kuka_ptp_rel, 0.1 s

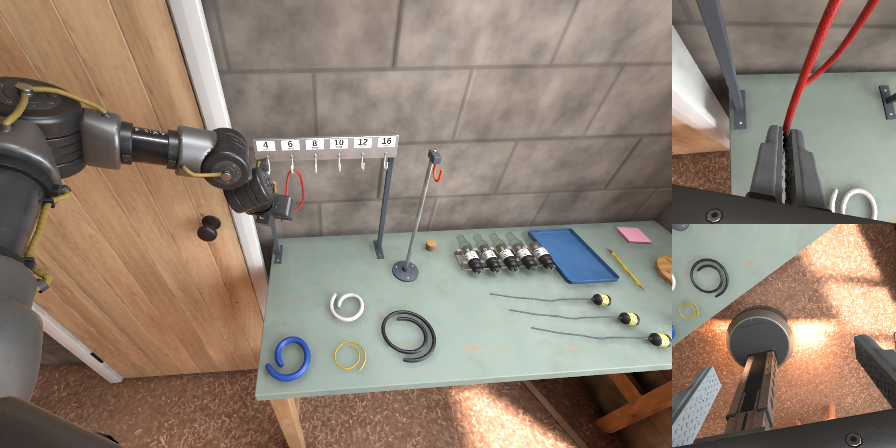R joints 157 -6 142 76 84 71 -131, 487 -313 1501, 0 0 -100, 0 -100 0, 110. L joints 105 43 -122 104 -49 -28 -29, 646 336 1107, 60 6 -79, 10 -99 0, 5. Torso joints 890. Base. Head 18 41. Camera 130 26 1593, 72 23 -66, 30 -95 0

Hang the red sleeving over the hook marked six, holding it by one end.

L: GRIP(6.0)
